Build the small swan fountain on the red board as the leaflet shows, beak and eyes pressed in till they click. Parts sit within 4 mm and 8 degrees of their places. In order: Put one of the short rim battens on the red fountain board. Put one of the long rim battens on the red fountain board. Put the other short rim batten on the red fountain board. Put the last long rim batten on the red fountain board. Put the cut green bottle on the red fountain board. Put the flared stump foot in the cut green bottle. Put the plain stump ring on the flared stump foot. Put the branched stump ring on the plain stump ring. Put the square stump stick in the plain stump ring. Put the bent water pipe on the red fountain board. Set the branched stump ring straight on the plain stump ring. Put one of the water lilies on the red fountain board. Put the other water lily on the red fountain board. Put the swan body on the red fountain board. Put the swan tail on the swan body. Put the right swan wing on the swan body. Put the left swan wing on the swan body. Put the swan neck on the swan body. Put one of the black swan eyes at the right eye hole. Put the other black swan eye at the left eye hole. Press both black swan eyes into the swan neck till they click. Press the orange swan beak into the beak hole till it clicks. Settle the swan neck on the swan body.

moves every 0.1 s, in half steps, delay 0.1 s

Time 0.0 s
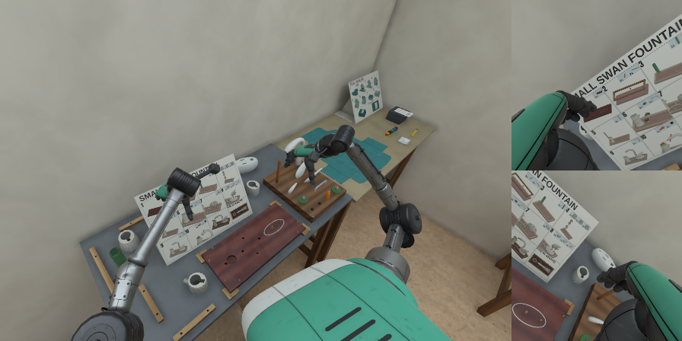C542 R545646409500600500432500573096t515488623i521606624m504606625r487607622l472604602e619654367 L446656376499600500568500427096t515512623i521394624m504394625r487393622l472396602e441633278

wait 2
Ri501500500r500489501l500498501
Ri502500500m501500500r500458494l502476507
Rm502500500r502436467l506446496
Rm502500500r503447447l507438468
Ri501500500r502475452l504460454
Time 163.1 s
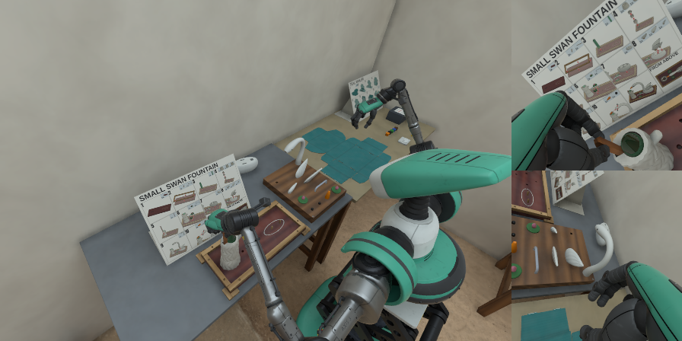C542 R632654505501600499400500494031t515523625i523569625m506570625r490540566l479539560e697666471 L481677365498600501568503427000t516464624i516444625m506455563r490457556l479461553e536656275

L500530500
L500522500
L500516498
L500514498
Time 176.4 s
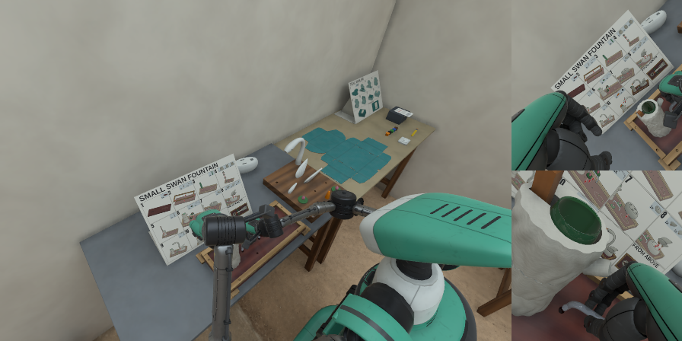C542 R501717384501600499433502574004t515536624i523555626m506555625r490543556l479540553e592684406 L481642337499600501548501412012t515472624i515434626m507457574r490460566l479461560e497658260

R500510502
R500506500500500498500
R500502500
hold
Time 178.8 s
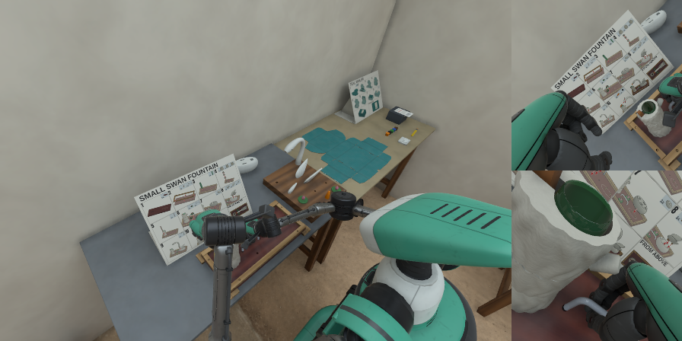C542 R501720384503600497432505573000t516543622i523552625m506551623r490543556l479538554e592685405 L481642337499600501548501412012t515472624i515434626m507457574r490460566l479461560e497658260

R502504496514504502500
R502504496518504502500e490484496
R502504496520504503500e488470500
R502504496520504503500e488468498
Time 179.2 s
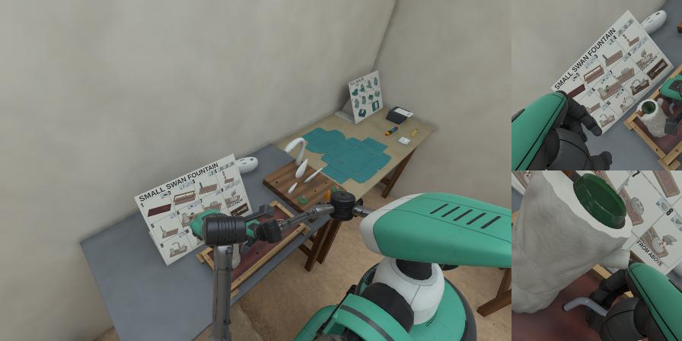C542 R501721384503600505434498575000t516543622i523552625m506551623r490543556l479538554e591684405 L481642337499600501548501412012t515472624i515434626m507457574r490460566l479461560e497658260

R502504498520504503500e486470494
R502506498516504502500
R500506498510502502500
R500502500
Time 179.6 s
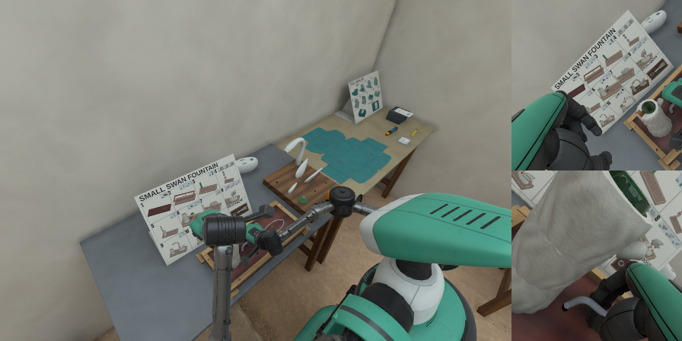C542 R501722384500598520436485576000t516543622i523552625m506551623r490543556l479538554e589678404 L481642337499600501548501412012t515472624i515434626m507457574r490460566l479461560e497658260

R502500500502500500500
hold
hold
R500492500
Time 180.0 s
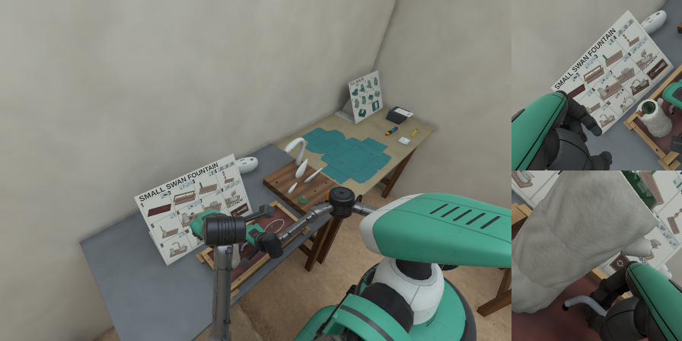C542 R502722384500598522437483575000t516543622i523552625m506551623r490543556l479538554e588678403 L481642337499600501548501412012t515472624i515434626m507457574r490460566l479461560e497658260

R500484500
hold
R500494500
R500498500
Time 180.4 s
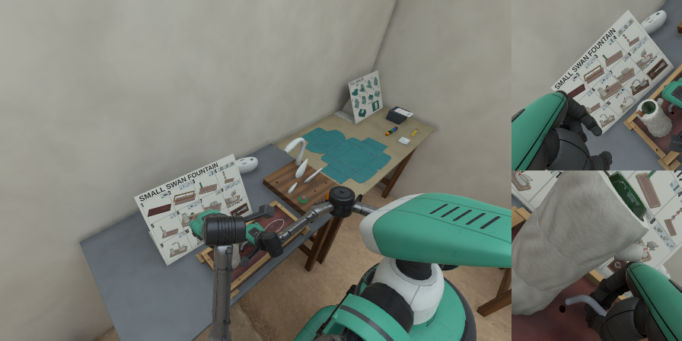C542 R501720384500598522436483575000t516543622i523552625m506551623r490543556l479538554e588677404 L481642337499600501548501412012t515472624i515434626m507457574r490460566l479461560e497658260

hold
hold
R500500498500498494500
R500502498500494488500
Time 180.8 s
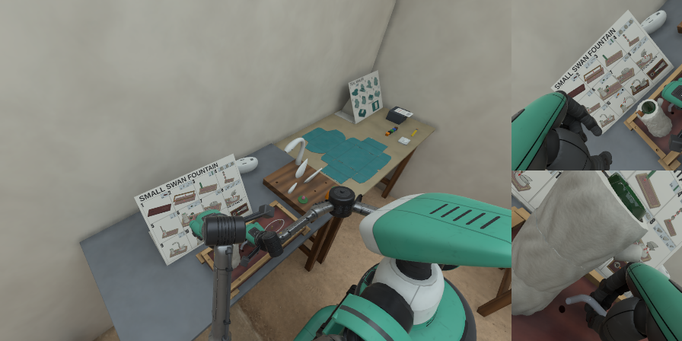C542 R501720384500598522437483575000t516543622i523552625m506551623r490543556l479538554e588677404 L481642337499600501548501412012t515472624i515434626m507457574r490460566l479461560e497658260

R498502498502492486500
R498504500502492488500
R500504500500494488500
R500502498500494488500
